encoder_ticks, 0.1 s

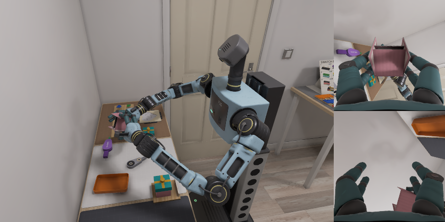R joints 46 48 -52 111 28 -29 -76, 620 -91 224, 82 54 -21, -58 72 -38, 96, tips 19 -56 131, 19 56 131, -19 56 131, -19 -56 131. L joints 40 26 -25 100 -92 48 -60, 584 19 306, 43 -90 -7, -34 -24 91, 61, tips 18 38 131, 19 -39 131, -19 -39 131, -19 39 131. Torso joints 684. Base. Camera 522 814 841, -15 -84 -52, -98 18 -1
2570,2595,1456,3309,2365,1718,1179,96,19,-56,131,19,56,131,-19,56,131,-19,-56,131,2503,2340,1762,3183,1004,2595,1363,61,18,38,131,19,-39,131,-19,-39,131,-19,39,131,684,0,0,2048

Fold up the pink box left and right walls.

2714,2682,1364,3298,2570,1529,1006,96,19,-56,131,19,56,131,-19,56,131,-19,-56,131,2433,2375,1715,3305,870,2536,1359,47,18,29,129,19,-26,130,-19,-25,129,-19,25,129,685,0,0,2048
